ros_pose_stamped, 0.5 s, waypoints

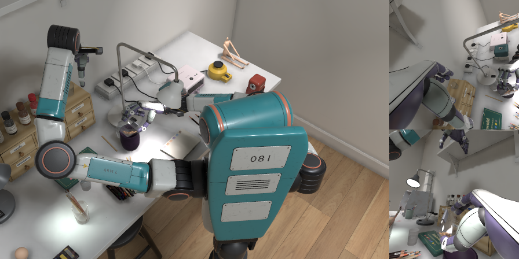R 447 336 161, -54 68 -49, 21 68 70, 58, tips 15 10 122, 24 82 123, 7 83 123, -8 28 65, -17 31 57. L 413 470 452, 0 0 -100, -100 0 0, 93, tips 15 10 122, 21 -103 119, 4 -105 123, -13 -106 119, -28 -101 98. Camera -599 271 1277, 66 -11 -74, -11 -99 6
right_pose: {position: {x: 0.4467, y: 0.3357, z: 0.1610}, orientation: {x: 0.017, y: -0.864, z: -0.401, w: 0.304}}
right_gripper: {position: 0.0583}
right_thumb: {thumb_x: 0.0151, thumb_y: 0.0095, thumb_z: 0.1224}
right_index: {index_x: 0.0236, index_y: 0.0824, index_z: 0.1231}
right_middle: {middle_x: 0.0065, middle_y: 0.0832, middle_z: 0.1231}
right_ring: {ring_x: -0.0078, ring_y: 0.0284, ring_z: 0.0646}
right_little: {little_x: -0.0172, little_y: 0.0310, little_z: 0.0567}
left_pose: {position: {x: 0.4133, y: 0.4704, z: 0.4515}, orientation: {x: 0.707, y: -0.707, z: 0.000, w: 0.000}}
left_gripper: {position: 0.0931}
left_thumb: {thumb_x: 0.0150, thumb_y: 0.0097, thumb_z: 0.1220}
left_index: {index_x: 0.0213, index_y: -0.1034, index_z: 0.1191}
left_middle: {middle_x: 0.0040, middle_y: -0.1049, middle_z: 0.1229}
left_ring: {ring_x: -0.0126, ring_y: -0.1056, ring_z: 0.1194}
left_little: {little_x: -0.0284, little_y: -0.1015, little_z: 0.0984}

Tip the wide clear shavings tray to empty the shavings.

right_pose: {position: {x: 0.4629, y: 0.3404, z: 0.1614}, orientation: {x: -0.121, y: -0.796, z: -0.415, w: 0.424}}
right_gripper: {position: 0.0444}
right_thumb: {thumb_x: 0.0153, thumb_y: 0.0284, thumb_z: 0.1192}
right_index: {index_x: 0.0232, index_y: 0.0746, index_z: 0.1231}
right_middle: {middle_x: 0.0056, middle_y: 0.0710, middle_z: 0.1214}
right_ring: {ring_x: -0.0079, ring_y: 0.0284, ring_z: 0.0635}
right_little: {little_x: -0.0167, little_y: 0.0312, little_z: 0.0573}
left_pose: {position: {x: 0.4126, y: 0.4708, z: 0.4509}, orientation: {x: 0.707, y: -0.707, z: 0.000, w: 0.000}}
